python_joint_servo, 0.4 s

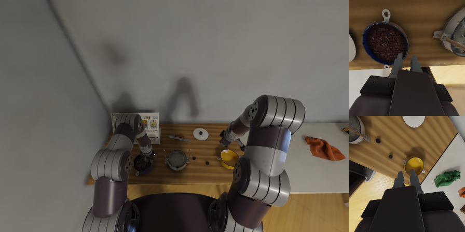R joints 20 23 11 119 2 9 -66, 437 -325 313, 28 -10 -95, 66 -70 27, 20. L joints -2 50 28 93 -1 10 -12, 422 174 113, -1 0 -100, -27 -96 0, 25. Torso joints 894. Base. Camera 25 -2 954, 72 -1 -70, -2 -100 0
right.servo_j([0.351, 0.404, 0.195, 2.083, 0.033, 0.152, -1.160])
right.gripper.move(0.020)
left.servo_j([-0.042, 0.875, 0.480, 1.623, -0.010, 0.172, -0.218])
left.gripper.move(0.025)
torso.move(0.894)
base.move(0.000, 0.000, 0.000)

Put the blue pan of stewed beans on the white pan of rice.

right.servo_j([0.349, 0.403, 0.195, 2.085, 0.031, 0.152, -1.156])
left.servo_j([-0.049, 0.991, 0.493, 1.538, -0.015, 0.130, -0.206])
left.gripper.move(0.020)
